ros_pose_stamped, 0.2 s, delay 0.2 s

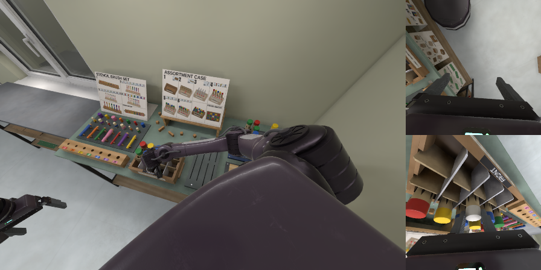R 558 -78 930, 55 -11 -83, 19 98 0, 35. L 509 344 1067, 0 0 -100, 0 100 0, 110. Base. Head -41 54. Camera 111 -46 1632, 44 -38 -81, -65 -76 0
right_pose: {position: {x: 0.5579, y: -0.0784, z: 0.9296}, orientation: {x: 0.093, y: 0.951, z: -0.027, w: 0.294}}
right_gripper: {position: 0.0346}
left_pose: {position: {x: 0.5094, y: 0.3436, z: 1.0673}, orientation: {x: 0.000, y: -1.000, z: 0.001, w: 0.001}}
left_gripper: {position: 0.1100}
base: {forward: 0.0000, left: 0.0000, turn_left: 0.000}
head: {pan: -0.711, tilt: 0.948}

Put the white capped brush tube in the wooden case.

right_pose: {position: {x: 0.5570, y: -0.0782, z: 0.9278}, orientation: {x: 0.093, y: 0.951, z: -0.027, w: 0.293}}
right_gripper: {position: 0.0496}
left_pose: {position: {x: 0.5099, y: 0.3437, z: 1.0671}, orientation: {x: 0.000, y: -1.000, z: 0.001, w: 0.001}}
base: {forward: -0.0001, left: -0.0001, turn_left: 0.000}
